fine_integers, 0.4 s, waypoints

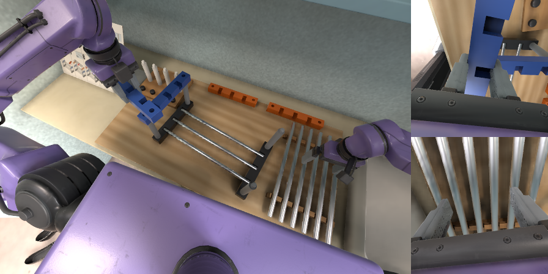R 399 -300 84, 0 0 -100, 0 100 0, 94. L 337 338 266, 0 0 -100, 92 -38 0, 36. Base. Head 20 64. Camera 109 21 634, 41 15 -90, 34 -94 0
39937,-30013,8417,25,31409,-4,9400,33695,33761,26645,-26084,-17433,-31,3572,0,0,0,3486,11148

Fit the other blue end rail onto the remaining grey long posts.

39945,-30035,8405,27,31405,2,9400,31653,23475,28654,-20844,-23450,-83,2565,8,-1,0,3486,11148
